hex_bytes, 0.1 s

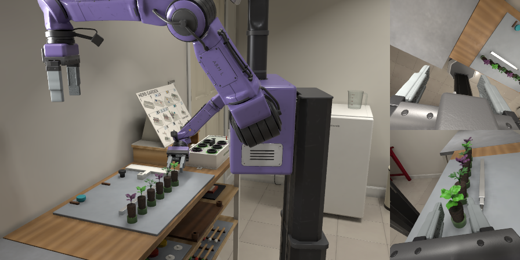R -93 533 1463, -12 37 -92, -99 1 13, 44. L -326 129 912, 0 100 0, 7 0 100, 94. Base. Camera 613, 0 24 97, 100 1 0

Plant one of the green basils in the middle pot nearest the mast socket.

80380380B800800800874800800800800800800000800800800
